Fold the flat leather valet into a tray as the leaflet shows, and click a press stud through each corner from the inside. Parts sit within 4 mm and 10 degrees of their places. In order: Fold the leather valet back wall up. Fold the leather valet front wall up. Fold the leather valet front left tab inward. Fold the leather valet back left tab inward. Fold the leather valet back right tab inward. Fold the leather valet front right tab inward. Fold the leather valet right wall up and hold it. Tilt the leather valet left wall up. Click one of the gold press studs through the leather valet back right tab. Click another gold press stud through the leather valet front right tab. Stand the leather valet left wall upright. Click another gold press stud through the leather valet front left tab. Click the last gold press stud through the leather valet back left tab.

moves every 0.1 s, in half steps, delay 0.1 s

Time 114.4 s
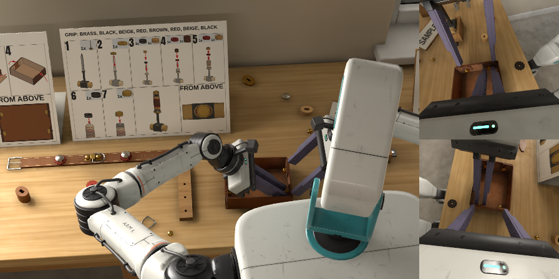C550 R547840502449586499497499600084e648781468 L541845494571571501502500400013e441784441

L502500501500500500506
hold
L498500499
L486490502
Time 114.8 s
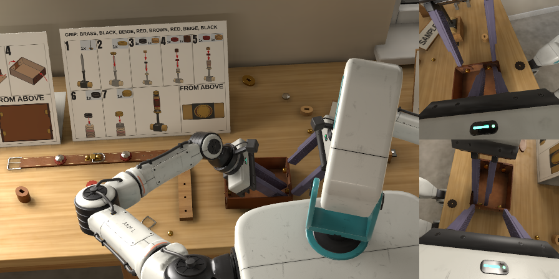C550 R547840502449586499497499600084e648781468 L541845494571571502502500400019e441784441

L468474505
L448454507
R502516497 L433442511499500502540
R504502498 L420442513498500509540e470456484
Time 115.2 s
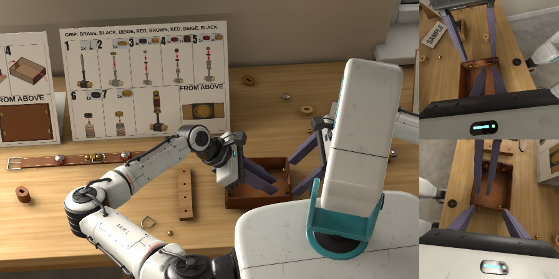C550 R547840502449586499497499600084e648781468 L530836496570571502502501400019e435779438

R504484498 L413452513498500516540e474450487
R511454499 L410454513499500517540e480454489
R523430503 L409456512499500520500
R530424504 L408458514498500522500
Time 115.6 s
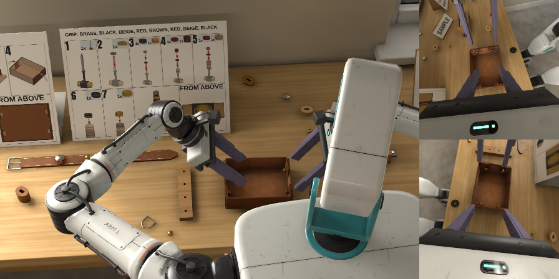C550 R550831502450587499498499600084e650777468 L510825499560580502502500400059e430769434

R530428504 L412460514499500520500
R522446502 L434470509499502514500
R514468501 L459482506500502510500
R507486501 L482492504
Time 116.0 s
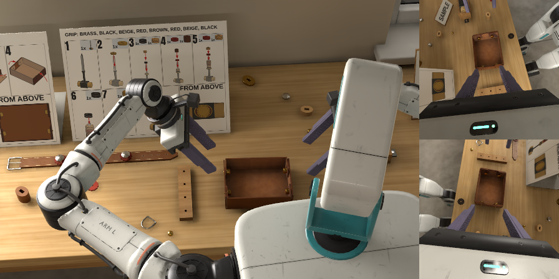C550 R555818502450587500498499600084e653772467 L496818501551586501502500400060e429764433

hold
hold
hold
hold
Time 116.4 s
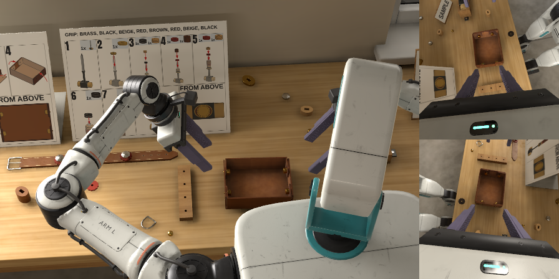C550 R555818502450587499498499600084e653772467 L495818501550586501502500400060e428763433

hold
hold
hold
hold
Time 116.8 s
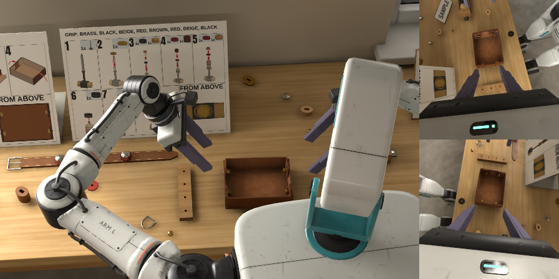C550 R555818502450587499498499600084e653772467 L495818501550587501502500400060e428763433

hold
hold
hold
hold
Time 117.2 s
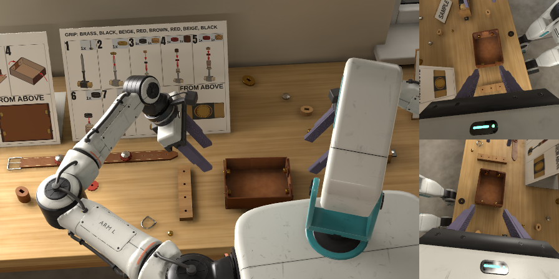C550 R555818502450587499498499600084e653772467 L495818501550587501502500400060e428763433

done
